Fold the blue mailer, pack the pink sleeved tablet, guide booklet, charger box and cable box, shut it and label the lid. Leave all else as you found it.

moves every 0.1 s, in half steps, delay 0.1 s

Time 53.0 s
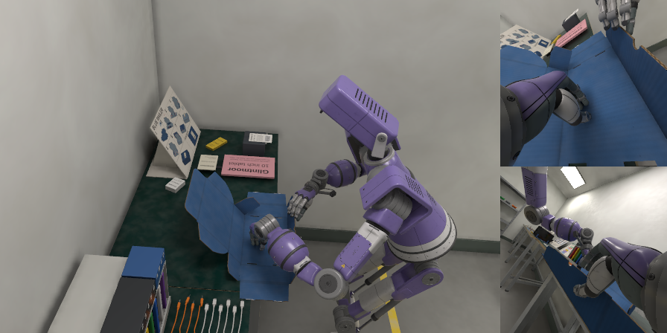C535 R558805593458565437464424445042t514518624i521575625m504575626r488576621e651786667 L522819565499600501521501402014t515468624i521438626m504440626r488440621e573781486

R498502507 Lt500506502i500503500
R499502517502498499500
R499504540503498497500 Lt500505501i500504499
R497506571505496496500e506476525 Lt500505501i500504499
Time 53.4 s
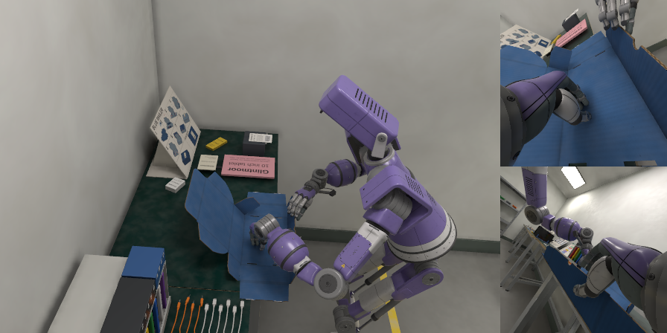C535 R558806595458566437465424445042t515518624i521575625m504575626r488576621e651785667 L522819565499600501521501402013t515467625i521438626m504440626r488440621e573781486

R497508598505496496500e506470530 Li500505499
R497510617507494496500 Li500503499
R481504601507492496500 Lt500505502i500503499
R453494562503488497500
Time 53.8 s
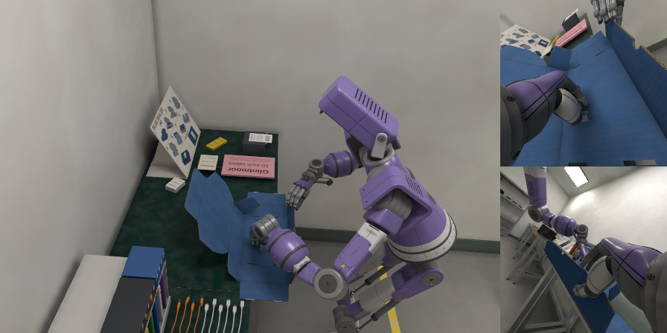C535 R558807614462569438464428441042t515518624i521575625m504575626r488576621e653780673 L522819565499600501521501402011t515467624i521441626m504440626r488440621e572781486

R431488521502482499500 Lt500505501i500499500
R423484492502474499500 Li500498500
R428482467502470499500 Li500498501
R437482450502468499500t499501500
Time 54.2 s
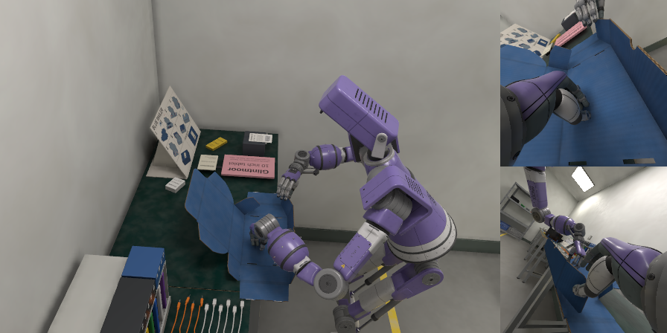C535 R547805621471570435472429435042t516518624i521575625m504575626r488576621e636781678 L522819565499600500521500402010t515466624i521442625m504440625r488440621e572781486

R453486436500468500500e397514484 Lt500505502
R471492426500470500500
R491502423500470500500t499502500 Li500498501
R508514423500472500500 Li500498500
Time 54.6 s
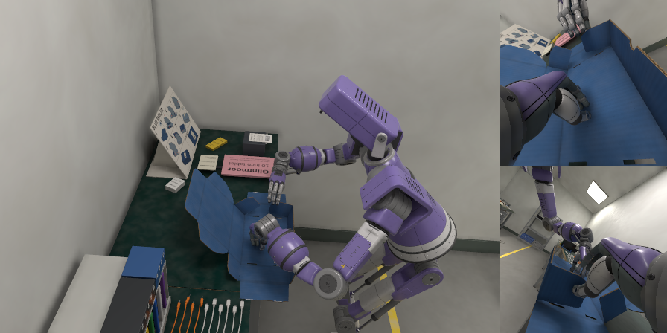C535 R537802608487571430488429430043t515517624i521575625m504575626r488576621e614784674 L522819565499600500521500402010t515466624i521442625m504440626r488440621e572781486

R524522428500478500500t499502500 Lt501505501
R540530438500488500500 Li500497500
R544528456500496500500
R537520473
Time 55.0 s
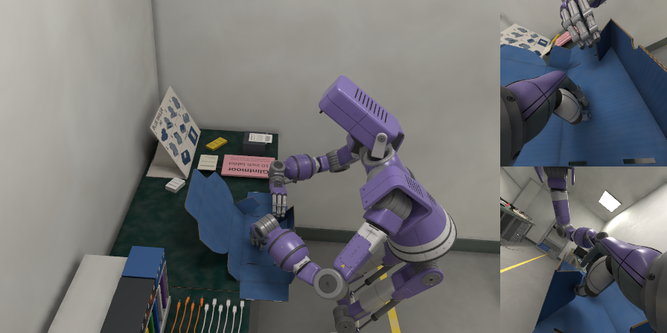C535 R543806593499571429499429429041t514519624i521575625m504575626r488576621e608789668 L522819565499600500521500402010t515466624i521441625m504440625r488440621e572781486

R523510488500500500500t501500500
hold
R495500504
R484494510
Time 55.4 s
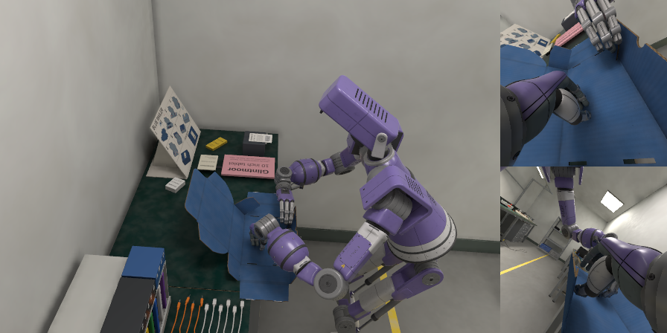C535 R548809589499571430500430429041t514519624i521575625m504575626r488576621e613790668 L522819565499600500521500402010t515466624i521440625m504440625r488440621e572781486

R471486520t502499500 Lm500501500
R455478536500502500500e470484510
R451474555500510500500e480478522 Li500499501
R460474570500520500500
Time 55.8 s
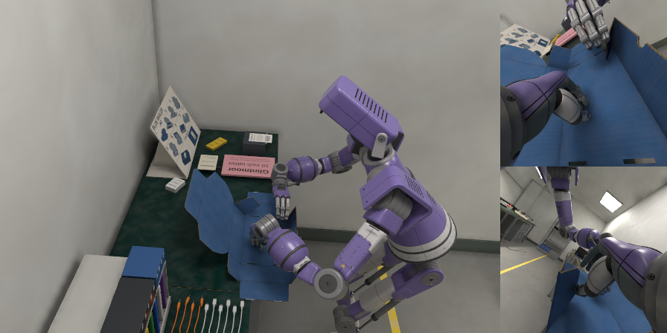C535 R543806593498571429499429429041t515519624i521575625m504575626r488576621e609789668 L522819565499600500521500402010t515466624i521440625m504441625r488440621e572781486

R477484582500530500500t499500500 Lt500505502
R496494582500532500500t499500500 Lm500499500
R508502567500528500500
R512504547500520500500
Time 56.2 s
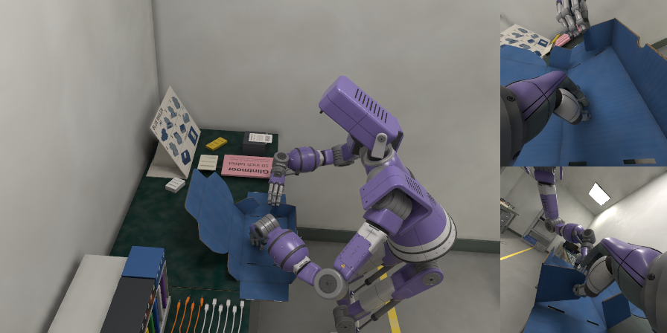C535 R538802609485571431486429431042t515519624i521575625m504575626r488576621e615784675 L522819565499600500521500402010t515466625i521441626m504441625r488440621e572781486

R508504525500510500500
Lt500506501
hold
hold
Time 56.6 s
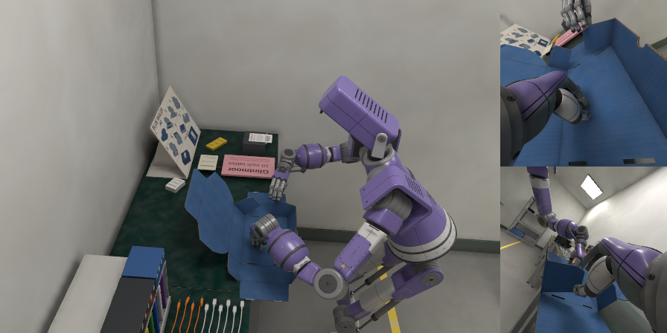C535 R540802616479571433480429432042t515518624i521575625m504575626r488576621e623782678 L522819565499600500521500402010t515465625i521441626m504440625r488440621e572781486

Rt500505500i500495500m500493499r500495500 Lt500511501i500493500m500495500r500495500
Rt500511500i500489500m500488499r500489500 Lt500518501i500485500m500490500r500489500
Rt500512500i500489500m500487500r500488500 Lt501526500i500477499m500485500r500489500
Rt500511500i500489500m500495500r500489500 Lt501535500i500472499m500482500r500485500
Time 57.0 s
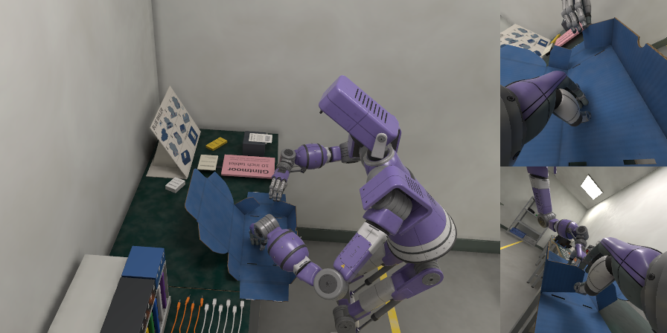C535 R539802616479571433480429432032t515523624i521570625m504569625r488571621e623782678 L522819565499600500521500402015t515467623i521438625m504436625r488435621e572781486

Rt500503500i500502500m500501500r500495500 Lt501542498i500468497m500477500r500482500
Rt500503500r500497500 Lt501543496i500473496m500475499r500484500
Rt500502499i500495499m500498500r500496500 Lt503538494i500496500m500479498r500489500
R499502498t501507498i500491499m500495499 Lt501523495i500508503m500485499
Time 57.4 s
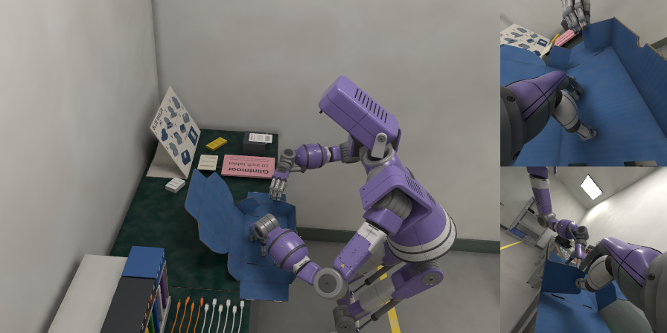C535 R539802616479571432480429432019t515532624i521568625m504565625r488561621e623782678 L522820565499600500521500402088t516508622i521399622m504411623r488413622e572781487

Rt501505498 Lt500489503i500512504
Rt500504499i500495499r500502500 Lt499480505i500511503m499491502
Rt500504499i500497499m500498500 Lt500479504i500511502m499497502
Rt499496502i500501501m500500501 Lt499488502i500508501m500505502
